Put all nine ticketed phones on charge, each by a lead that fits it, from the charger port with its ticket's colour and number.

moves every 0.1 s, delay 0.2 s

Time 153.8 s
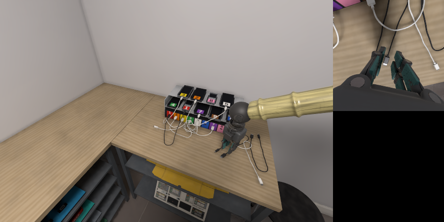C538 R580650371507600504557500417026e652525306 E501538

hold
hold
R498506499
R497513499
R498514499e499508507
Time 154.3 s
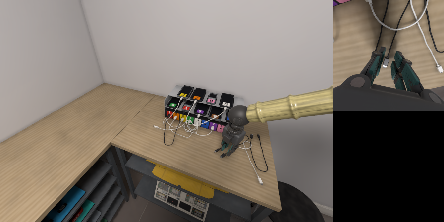C538 R580653371507600505556500417026e651526307 E501538

R499512500
R500508500
R500504500
hold
hold
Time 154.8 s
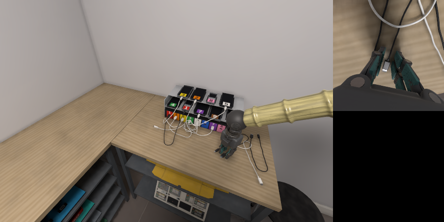C538 R579659371507600505556500417026e650529311 E501538

R500502499500501500490
R499502499500501500490
R499502500500500500476
hold
hold
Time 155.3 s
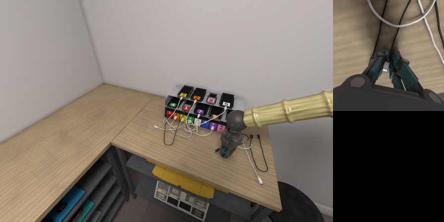C538 R579659371507600504556500417015e650529311 E501538

hold
R499493500
R498478501
R489469505500509500500e495485496
R476474511500525500500e480483513
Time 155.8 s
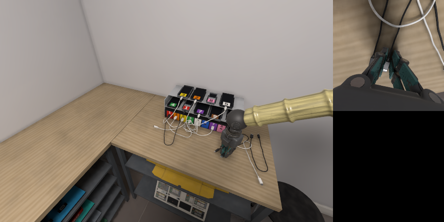C538 R579655371507600505556500417015e650526308 E501538

R469484515500537500500e469483525
R471493513499542500500e469486525
R476496508500544500500e472489521
R478497507500545500500e474490518
R478498509500545500500e474490517
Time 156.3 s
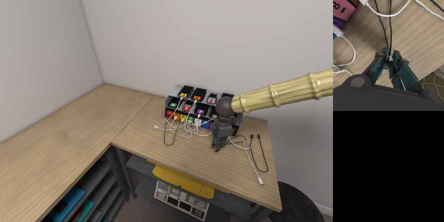C538 R566647377509600499493500400015e637518319 E501538

R478498512500546500500e473490516
R480498515500545501500e475491514
R483498518501545501500e477493513
R488498520500545500500e479494512
R492499522500545500500e481495510
